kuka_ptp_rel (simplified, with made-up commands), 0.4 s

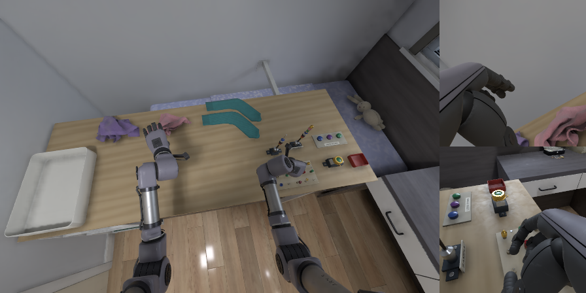R joints 3 0 83 -44 -79 139, 465 -405 896, 54 -21 -81, -49 -87 -10, 12, tips 15 27 108, 23 65 109, 5 44 74, -11 40 66, -27 37 59. L joints 6 -2 104 151 43 -158, 607 209 1017, 52 24 -82, -80 -21 -57, 96, tips 15 12 123, 26 -105 124, 5 -106 125, -16 -106 122, -40 -102 103. Torso joints 581. Base. Camera 221 -7 1673, 43 -5 -90, -12 -99 0

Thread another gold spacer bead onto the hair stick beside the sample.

R: PTP_REL {A1 4.74, A2 2.62, A3 -4.89, A4 8.81, A5 -13.23, A6 0.29}
R: GRIP(12.2)
